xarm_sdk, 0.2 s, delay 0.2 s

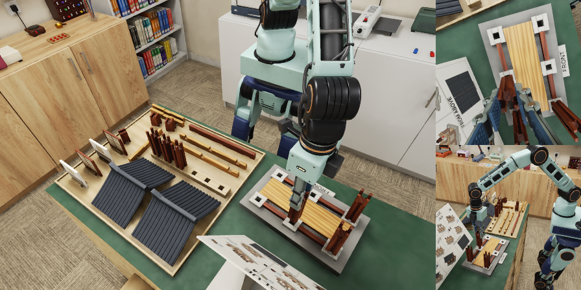R 509 317 153, 0 -1 -100, -99 11 0, 25. Base. Camera 877 382 691, -54 -43 -72, -58 81 -6
arm.set_servo_cartesian([509.2, 316.7, 153.5, 179.8, -0.4, -96.1])
arm.set_gripper_position(154)
base.move(0.0, 0.0, 0.0)

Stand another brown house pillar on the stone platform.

arm.set_servo_cartesian([510.2, 316.9, 144.9, 179.8, -0.4, -96.1])
arm.set_gripper_position(87)
base.move(-0.2, 0.0, 0.0)
